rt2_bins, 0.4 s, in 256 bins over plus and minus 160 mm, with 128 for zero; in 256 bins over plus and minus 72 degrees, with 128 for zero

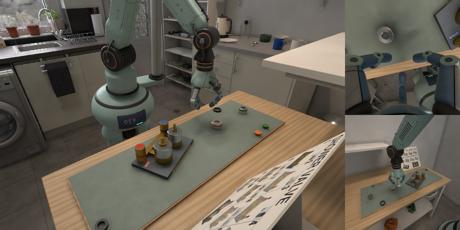R 342 213 98, 0 0 -100, -59 -80 0, 49, tips 0 -33 135, 28 16 133, -28 16 134. Base. Camera 901 -203 469, -77 39 -51, 46 89 -2

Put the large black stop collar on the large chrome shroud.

0 113 160 113 128 128 135 176 128 128 127 126 127 126 130 126 126 128 128 128
